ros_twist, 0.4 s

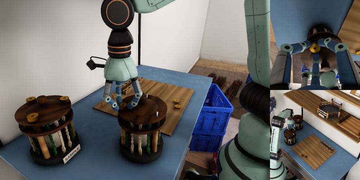R 346 217 991, 0 0 -100, -30 -95 0, 28, tips 0 -21 146, 20 5 146, -18 14 146. Base. Camera 103 558 1258, 44 -77 -47, -87 -50 0

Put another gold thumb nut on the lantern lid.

twist: {linear: {x: 0.000, y: 0.000, z: 0.025}, angular: {x: 0.00, y: 0.00, z: 0.00}}
gripper: {position: 0.031}
thumb: {thumb_x: 0.000, thumb_y: 0.000, thumb_z: 0.000}
index: {index_x: 0.003, index_y: 0.003, index_z: 0.000}
middle: {middle_x: 0.000, middle_y: 0.000, middle_z: 0.000}
cmd_vel: {linear: {x: 0.000, y: 0.000}, angular: {z: 0.000}}
